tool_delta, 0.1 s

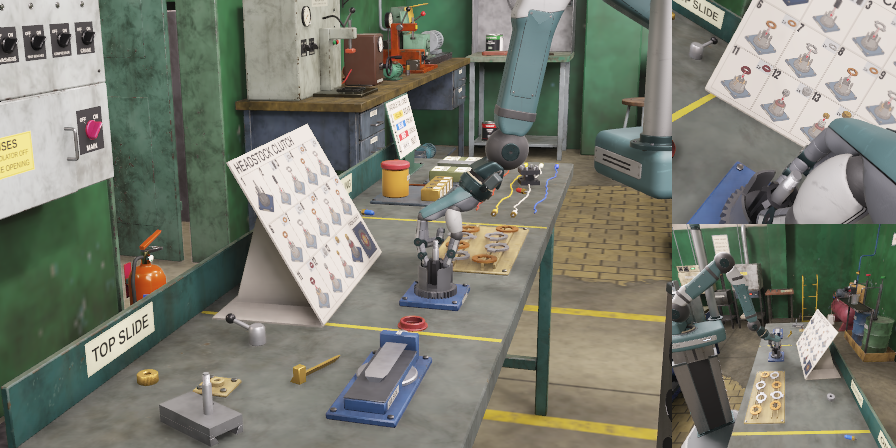R 171 477 1562, -8 97 -23, -95 0 32, 10, tips 15 30 125, 15 66 126, 7 45 66. Base. Camera 543, -1 25 97, 100 2 0

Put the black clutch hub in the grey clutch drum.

R500500499500500500490t501503499i501497499m500500500 B500500500
